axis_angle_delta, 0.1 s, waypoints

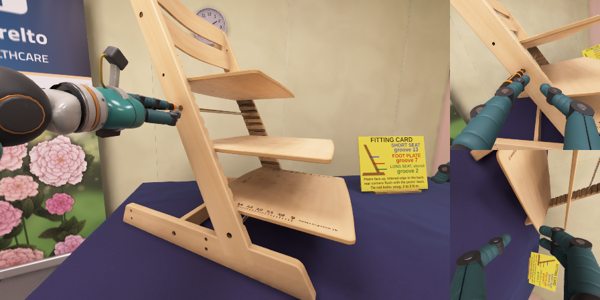R 492 -390 239, 83 25 -49, 47 15 87, 46, tips 0 -32 145, 12 31 147, -12 31 146. L 591 133 386, 95 -30 5, -27 -91 -32, 26, tips 0 34 146, 12 0 153, -12 -19 145. Base. Head 0 9. Camera 200 0 361, 99 0 -15, 0 -100 0

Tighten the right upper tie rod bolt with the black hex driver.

right position: 0.1 0.0 0.0; rotation: -0.46 0.71 -0.53 0.2; gripper: 4.7; thumb: 0.0 0.1 0.0; index: 0.0 0.1 0.0; middle: 0.0 0.0 0.0
left position: 0.3 0.0 0.0; rotation: 0.20 0.55 -0.81 0.7; gripper: 2.6; thumb: 0.0 -2.1 0.0; index: 0.0 -1.3 0.3; middle: 0.0 -3.4 0.2
base: 0.0 0.0 0.0
head: -0.3 -0.1
